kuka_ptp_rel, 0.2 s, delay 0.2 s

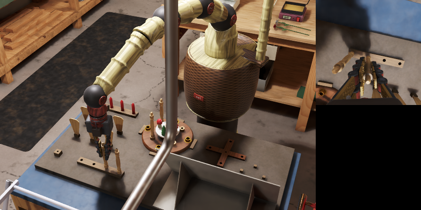R joints 0 55 19 41 0 64 -31, 841 -2 128, 0 0 -100, 51 -86 0, 14. Torso joints 290. Base. Camera 1538 907 1245, -59 -52 -62, -65 76 -3

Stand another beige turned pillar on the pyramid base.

PTP_REL {A1 -0.39, A2 -4.52, A3 0.59, A4 2.98, A5 -0.01, A6 0.92, A7 0.40}
GRIP(0.4)
